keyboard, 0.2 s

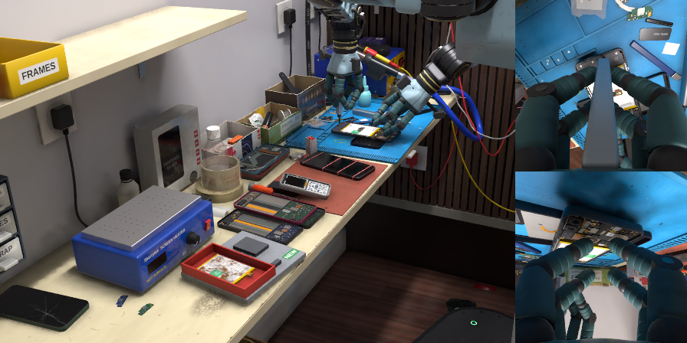R 277 601 1544, -71 70 6, -8 0 -100, 14, tips 19 -15 131, 19 15 131, -19 15 131, -19 -14 131. L 188 564 1609, -2 100 -2, 81 3 58, 7, tips 18 14 131, 19 -10 131, -19 -5 130, -19 5 130. Base. Camera 645, -2 42 91, 100 5 0

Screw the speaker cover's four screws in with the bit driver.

R> z3 L> d4 w6 q25 x7
